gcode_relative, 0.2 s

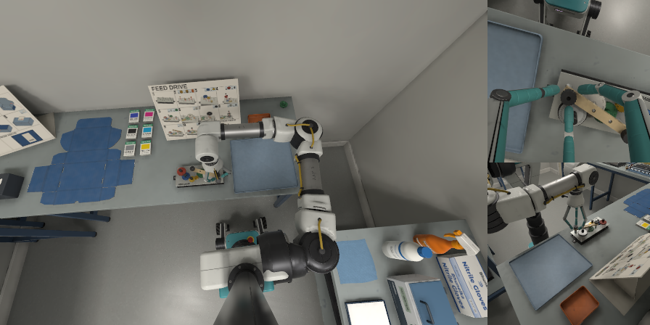R 405 81 882, 0 0 -100, 29 96 0, 33, tips 0 -23 199, 19 12 200, -20 11 200. Base. Camera 107 -11 1790, 36 -4 -93, -12 -99 0

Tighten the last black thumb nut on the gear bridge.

G91 G1 X0.2 Y0.3 Z0.3 A0.0 B0.0 C-3.8 S19.4
M100 (thumb) 0.0 5.0 0.0
M100 (index) -2.5 -1.6 0.0
M100 (middle) 2.9 -1.8 0.0
